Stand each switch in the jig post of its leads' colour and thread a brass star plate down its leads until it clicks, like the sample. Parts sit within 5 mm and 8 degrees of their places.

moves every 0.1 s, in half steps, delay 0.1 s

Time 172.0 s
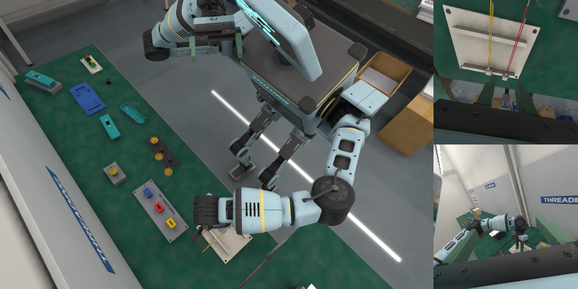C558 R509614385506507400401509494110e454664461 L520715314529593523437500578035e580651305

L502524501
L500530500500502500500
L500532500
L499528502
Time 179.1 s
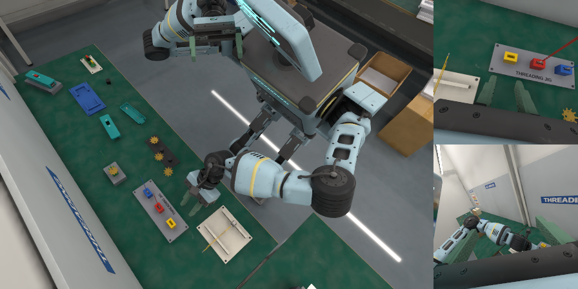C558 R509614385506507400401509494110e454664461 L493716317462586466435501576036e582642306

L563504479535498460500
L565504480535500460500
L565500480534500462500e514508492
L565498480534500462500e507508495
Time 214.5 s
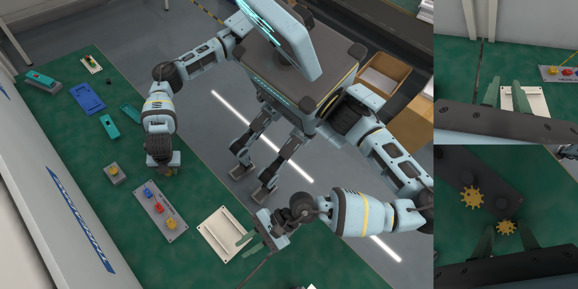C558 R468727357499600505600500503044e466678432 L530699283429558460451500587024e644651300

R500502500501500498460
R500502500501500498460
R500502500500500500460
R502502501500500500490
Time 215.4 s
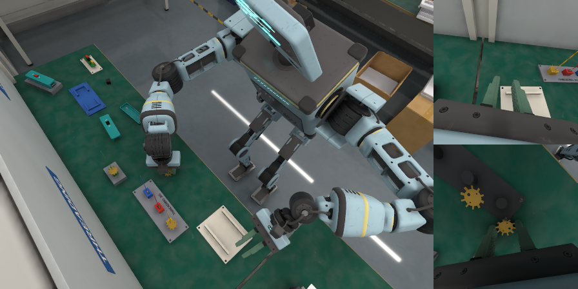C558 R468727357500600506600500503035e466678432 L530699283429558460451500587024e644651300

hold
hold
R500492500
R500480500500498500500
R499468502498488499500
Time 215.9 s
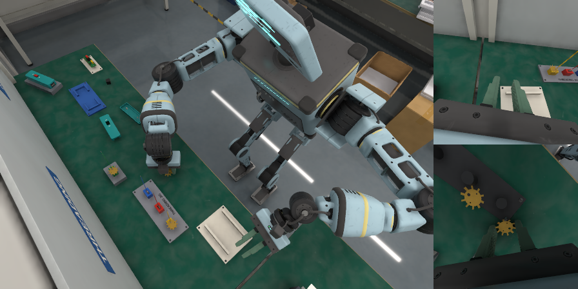C558 R468726357500600505600500503035e466677432 L530699283429558460451500587024e644651300

R500464504498474499500
R500474507496454500500
R501488510494436499500e487488518
R501496510494426499500e488492521
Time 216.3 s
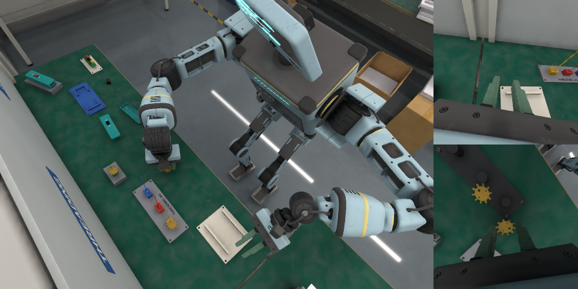C558 R468720358499600503595500530035e464674434 L530699283429558460451500587024e644651300

R500500512493422496500e488496521
R502502513494418494500
R500500512495418497500
R501500510495420497500
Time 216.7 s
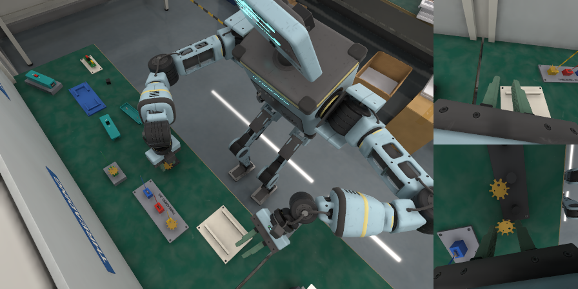C558 R468720361501600500561499579035e461674438 L530699283429558460451500587024e644651300

R502502513496420495500
R502500513497418494500
R500500512499418495500e497492505
R500502512499420495500e497490505
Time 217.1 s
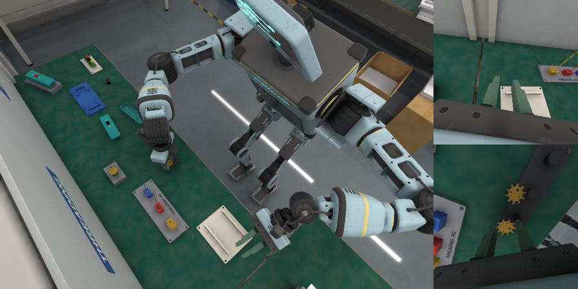C558 R469720364506600501504499600035e460673440 L530699283429558460451500587024e644651300

R500500512499420495500e499494502
R500500512500420496500e500496500
R500500512502418497500e501494494
R500502512502418497500e501494494
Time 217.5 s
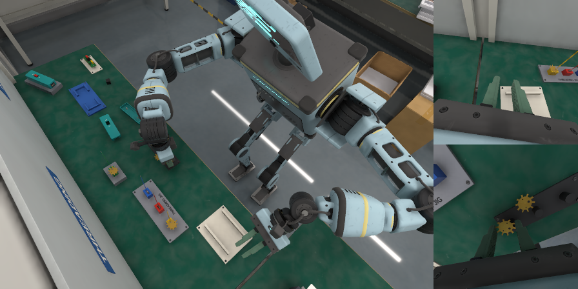C558 R469720366507600506445499584035e460672440 L530699283429558460451500587024e644651300

R501500510502420497500e502490492
R500502512502426497500
R501504510504436498500
R500508507503456499500
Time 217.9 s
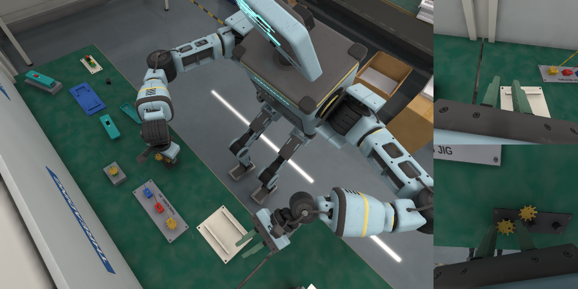C558 R469720369505599513408499540035e461671439 L530699283429558460451500587024e644651300

R501510503500474500500
R499512502500488500500
R499508502
R500504500
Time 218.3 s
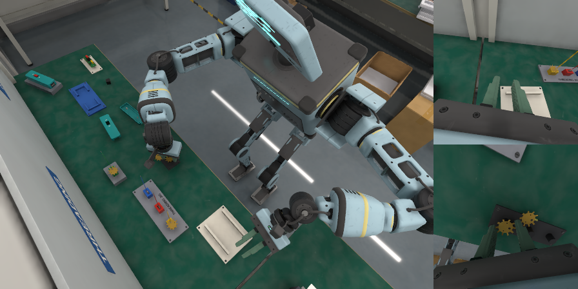C558 R469722369502599515403499523035e461671439 L530699283429558460451500587024e644651300

hold
hold
R500500500
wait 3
R500500500500500500512
hold
hold
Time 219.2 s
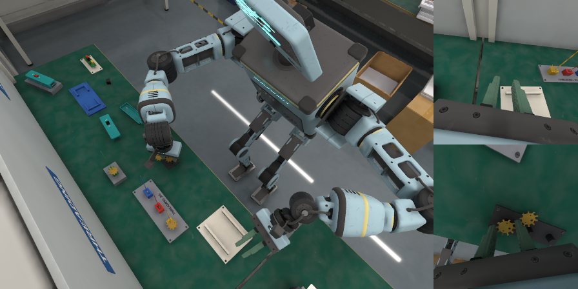C558 R469722369502599515403499523047e461672439 L530699283429558460451500587024e644651300

hold
R500500500497502501500
R500502500490506501500
R498504499481512505500
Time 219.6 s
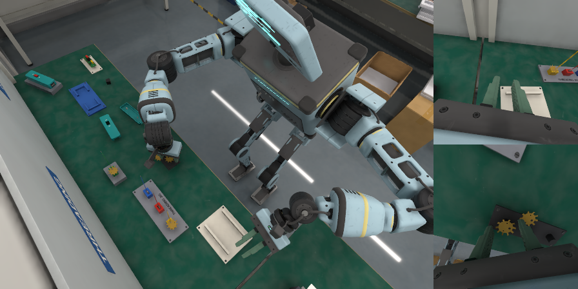C558 R469722369502599511403499525047e460672440 L530699283429558460451500587024e644651300

R497504498468520512500
R498502496459524516500
R498500496454528520500
R495500497453530521500
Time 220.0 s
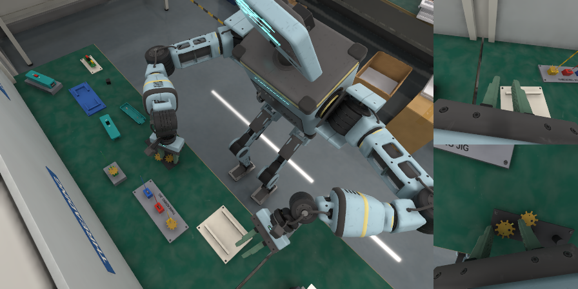C558 R468723369490598483409498541047e456675454 L530699283429558460451500587024e644651300

R495500497454528524500
R495500497456528528500
R495500497458530529500
R494498499460528530500
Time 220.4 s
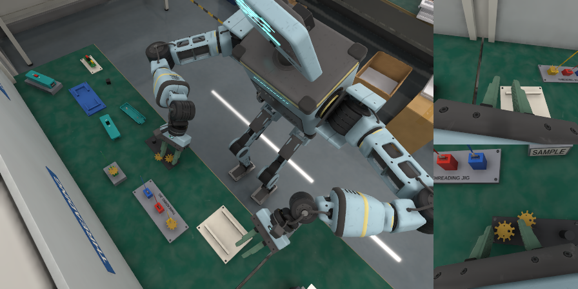C558 R468723368466583455420499560047e456681464 L530699283429558460451500587024e644651300

R494496499463528532500
R496496500469524530500
R498496499477518524500
R498498499485512514500
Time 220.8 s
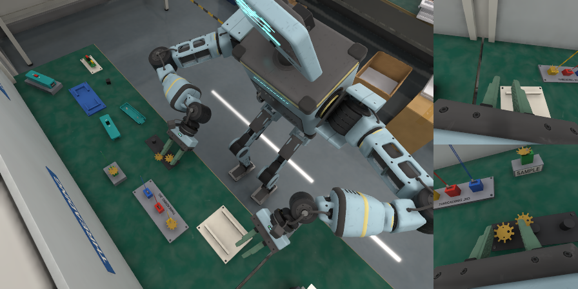C558 R468722368442561446432500573047e458688464 L530699283429558460451500587024e644651300

hold
hold
R501496498
R504494498502500501500
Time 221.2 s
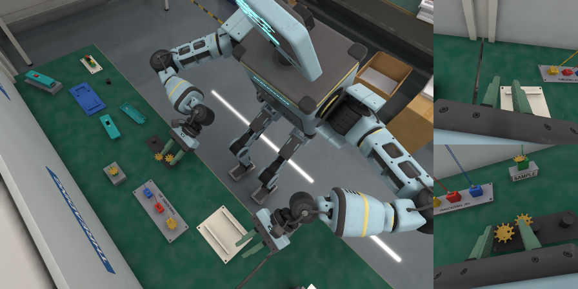C558 R467721368439558445433501574047e458690463 L530699283429558460451500587024e644651300

R504494498
R504496498501500503500
hold
hold
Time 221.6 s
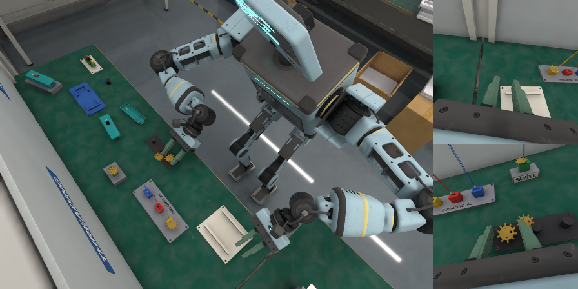C558 R468720367439557445433499574047e458689462 L530699283429558460451500587024e644651300

hold
R500500500500500500460
R500500500500500500460
R500500500500500500462
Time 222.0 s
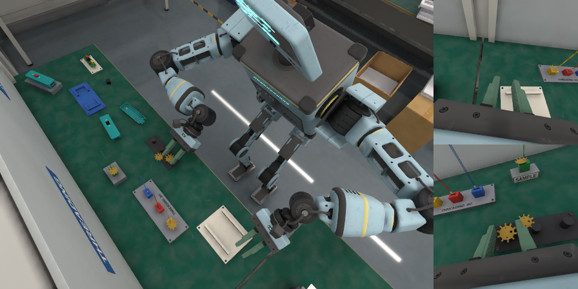C558 R468720367438557445433499574035e458689462 L530699283429558460451500587024e644651300

hold
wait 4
R501490498
R501476494
R504460481
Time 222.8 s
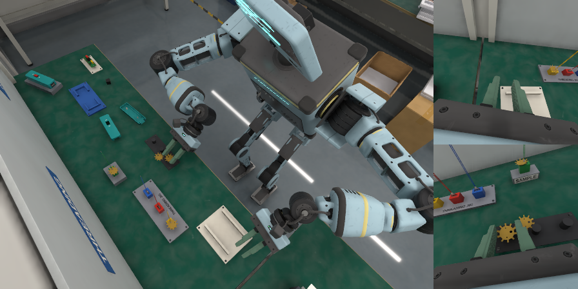C558 R468718367438557445433499574035e458688461 L530699283429558460451500587024e644651300

R506450466
R507442448
R507438435
R510436427
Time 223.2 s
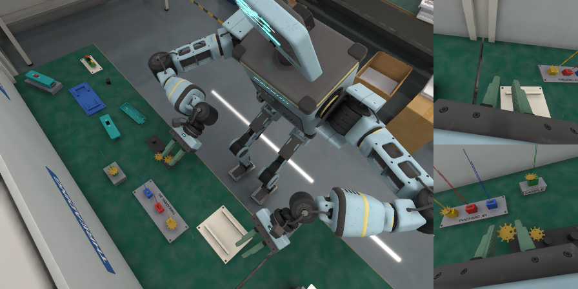C558 R470705356438557446434499575035e459683449 L530699283429558460451500587024e644651300

R510438423
R511438421
R511438421
R506444425
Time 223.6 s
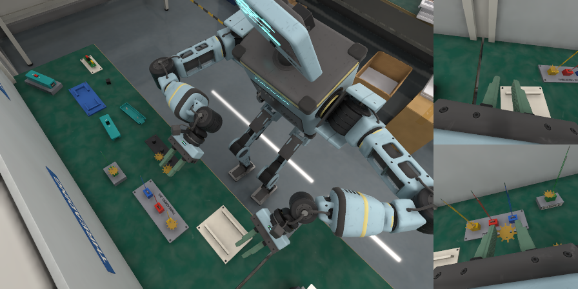C558 R472692339438557446434498575035e465675433 L530699283429558460451500587024e644651300

R501450429
R495462440
R490472453
R487484470
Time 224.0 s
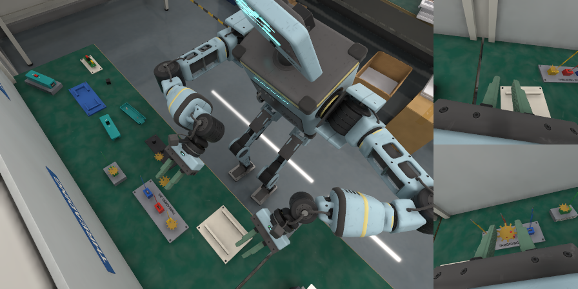C558 R471683325438557446434498575035e471668422 L530699283429558460451500587024e644651300

R487494483
hold
R498500499
hold
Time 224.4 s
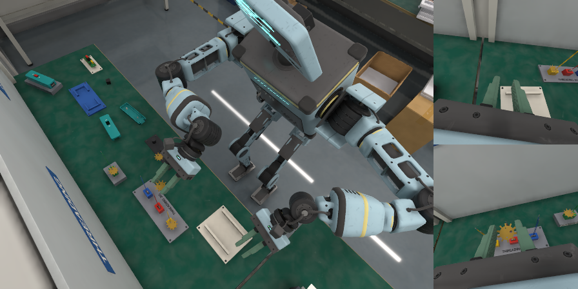C558 R469682323438556446434498575035e471668421 L530699283429558460451500587024e644651300

hold
R495502493
R490502485
R486502476500502500500
R483504474
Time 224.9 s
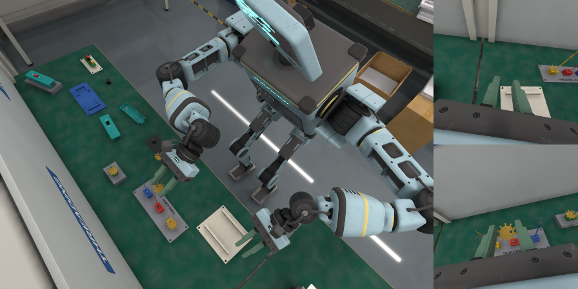C558 R467682320437556446434498575035e473667420 L530699283429558460451500587024e644651300

R486506480
R492506491500500500500
R495508497
R498510499
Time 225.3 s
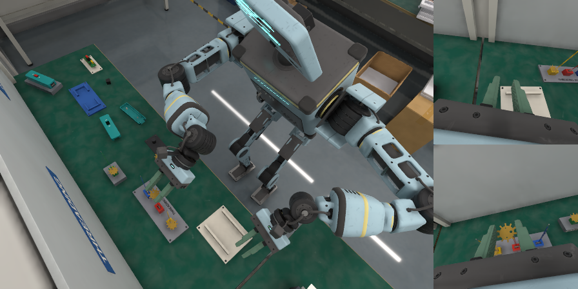C558 R465684317437557447435498576035e474668418 L530699283429558460451500587024e644651300

R500514500
R499518502
R499522502
R499526502
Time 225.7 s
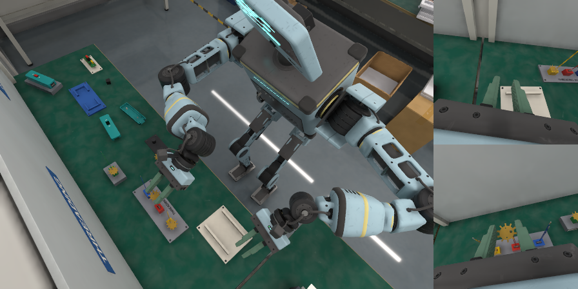C558 R465687317437556447434498575035e474670419 L530699283429558460451500587024e644651300

R499538502
R500552500
R500566500
R500574500
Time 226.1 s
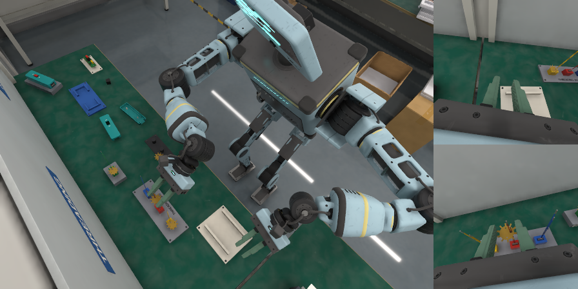C558 R465699317437557447434498575035e474676420 L530699283429558460451500587024e644651300

R500574500
R500566500
R501546498e504516500
R500528500
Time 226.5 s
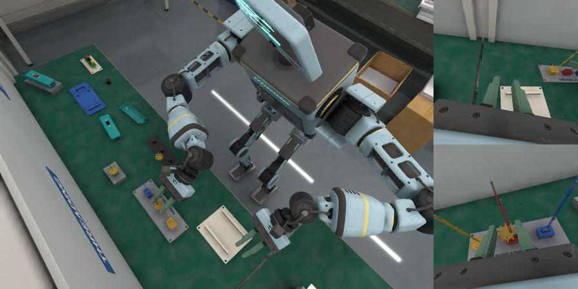C558 R465712317437556446434498575035e475682420 L530699283429558460451500587024e644651300

R500512500
hold
hold
R502504501
R502508501
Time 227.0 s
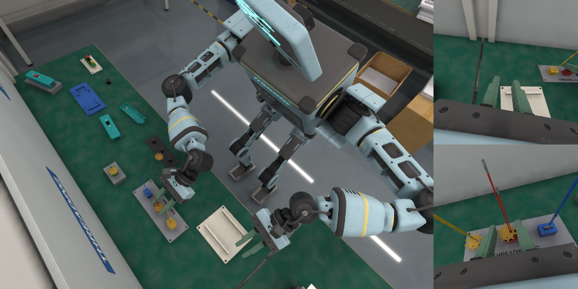C558 R465714317437557446434498575035e475683421 L530699283429558460451500587024e644651300

R499512502
R499514502
R500510500
R500504500500500500510
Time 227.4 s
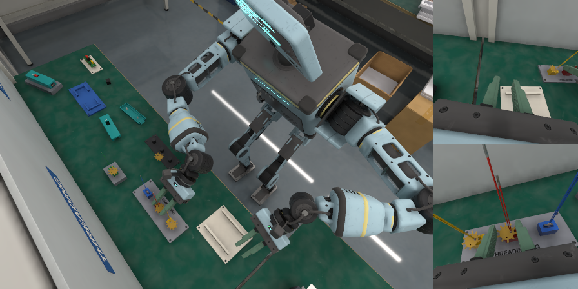C558 R465716317437556446434498575035e476684421 L530699283429558460451500587024e644651300

hold
hold
hold
hold
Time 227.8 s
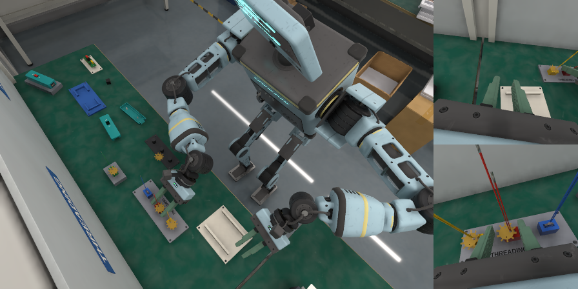C558 R465717317437556446434498575045e476684421 L530699283429558460451500587024e644651300

R500484500
R502472501
R499480509499500497500
R496494514501500494500
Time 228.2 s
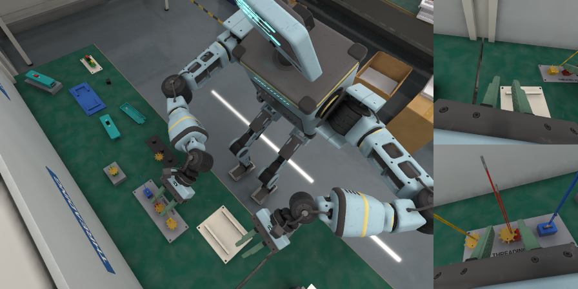C558 R465713318437556446434499575045e474683421 L530699283429558460451500587024e644651300

R497500510
R498500503
hold
hold
R500500500500500500464
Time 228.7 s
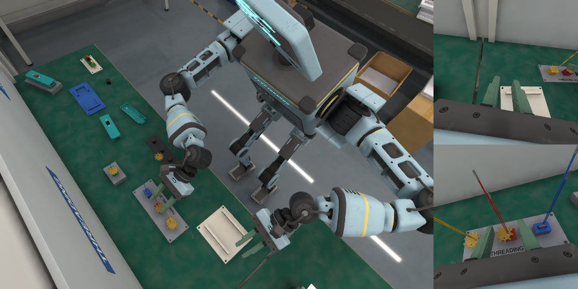C558 R465713319439558446434500575045e474683423 L530699283429558460451500587024e644651300

hold
hold
hold
hold
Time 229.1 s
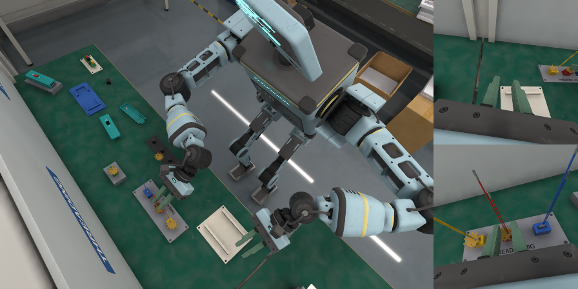C558 R465713319439558446434500575008e474683423 L530699283429558460451500587024e644651300

hold
hold
R498506499501500498500
R498512499502498497500
R500516500
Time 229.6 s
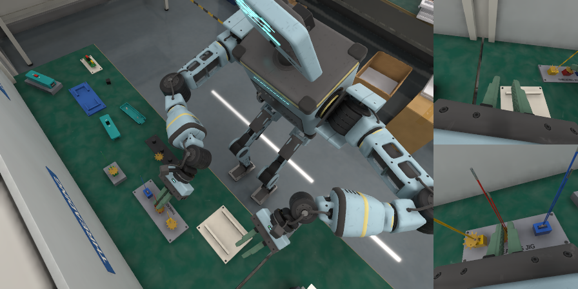C558 R464714319440559447434500575008e474683423 L530699283429558460451500587024e644651300

R500516500
R500514500
R500520500
R497524501
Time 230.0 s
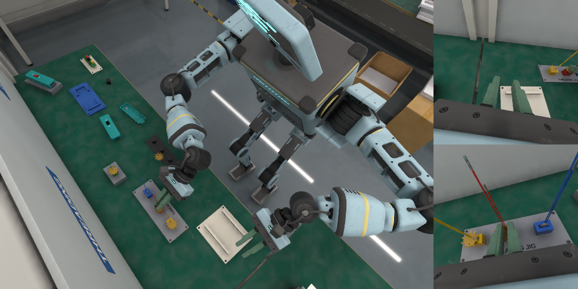C558 R465715319440558446433500574008e474684423 L530698283429558460451500587024e644651300

R499530502
R499530502
hold
hold
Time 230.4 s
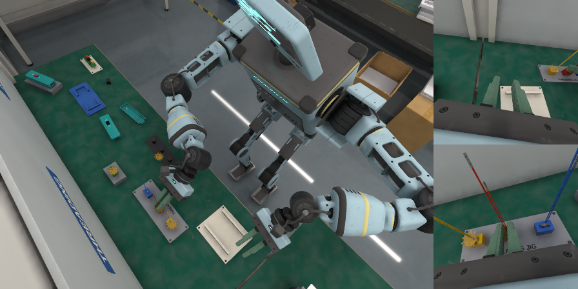C558 R465715319439557445433501574008e474684423 L530698284429558460451500587024e644651300

R498534503
R497536505
R497538505
R497540505
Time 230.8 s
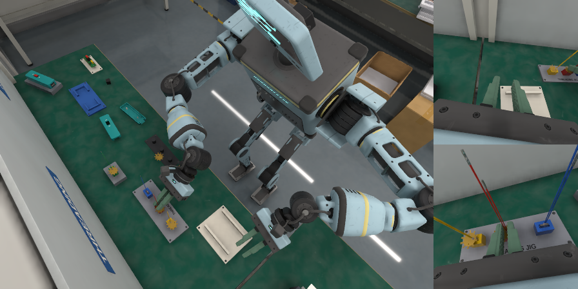C558 R464716319439557445433501574008e474685423 L530698284429558460451500587024e644651300

hold
hold
hold
R499522502
R500504500
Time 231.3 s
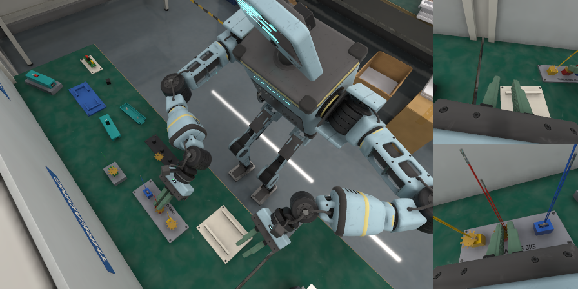C558 R465716319439557445433501574008e474685423 L530698284429558460451500587024e644651300

R503496499507502492500
R506490506506502494500
R513482517506500494500
R520476530508500493536
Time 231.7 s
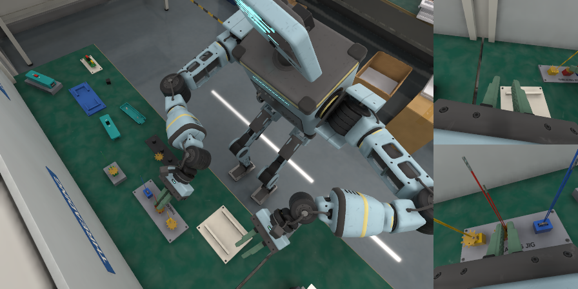C558 R466714320441561448434500575008e473683423 L530699283429558460451500587024e644651300

R518478545511502488500
R511486562515502481500
R496498576522502474500
R482506587527502469500
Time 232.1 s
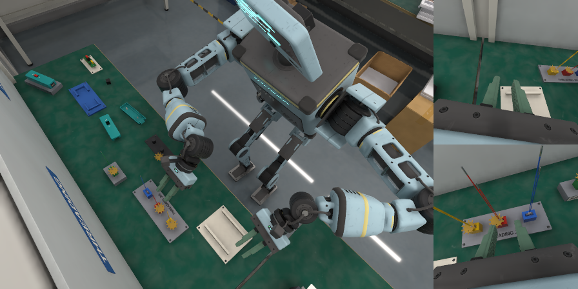C558 R468711332448573455435500576044e468681430 L530699283429558460451500587024e644651300

R477512593529502466500
R473514595531504462500
R472514597532504461500
R473514595531504462500
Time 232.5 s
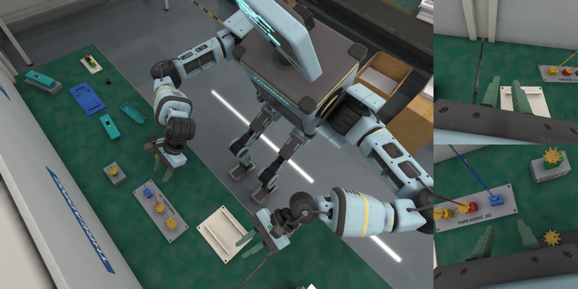C558 R463713352469592475437500578044e462680441 L530699283429558460451500587024e644651300

R476512586527502465500
R481510570523502472500e486492533
R485506549516502479500e489486524
R491502532511502485500e493488517
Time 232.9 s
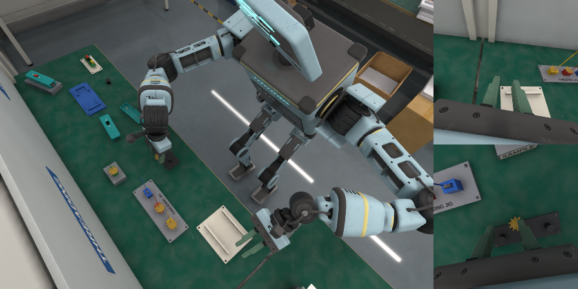C558 R458716370491599494439499579044e458679449 L530699283429558460451500587024e644651300

R495502516
R497502505503500499500
R500500500
hold
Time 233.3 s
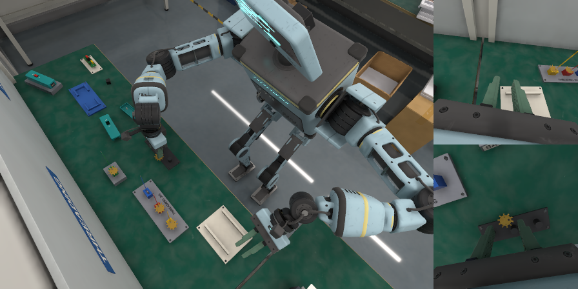C558 R457716373496600498439499579044e458678450 L530699283429558460451500587024e644651300

hold
R500508500499500502500
R501518498496500502500
R501528498495500504500
